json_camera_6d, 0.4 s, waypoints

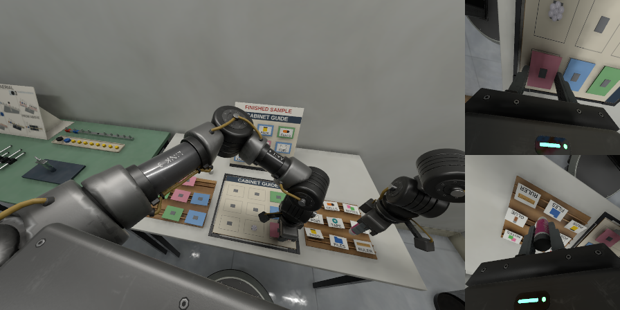R 417 237 510, 0 68 73, -87 35 -34, 25. L 180 277 579, 1 68 73, 18 -72 67, 51. Base. Head 16 47. Camera 638, 0 -68 -73
{"right": {"position": [0.417, 0.237, 0.510], "rotation": [0.489, 0.638, -0.595, -0.872, 0.355, -0.337], "gripper": 0.025}, "left": {"position": [0.180, 0.277, 0.579], "rotation": [-0.983, -0.129, 0.129, 0.182, -0.719, 0.671], "gripper": 0.051}, "base": [0.000, 0.000, 0.000], "head": [0.281, 0.819]}

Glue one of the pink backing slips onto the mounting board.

{"right": {"position": [0.416, 0.237, 0.511], "rotation": [0.489, 0.641, -0.592, -0.873, 0.359, -0.331], "gripper": 0.000}, "left": {"position": [0.181, 0.287, 0.587], "rotation": [-0.983, -0.135, 0.125, 0.184, -0.717, 0.672], "gripper": 0.047}, "base": [0.000, 0.000, 0.000], "head": [0.282, 0.819]}
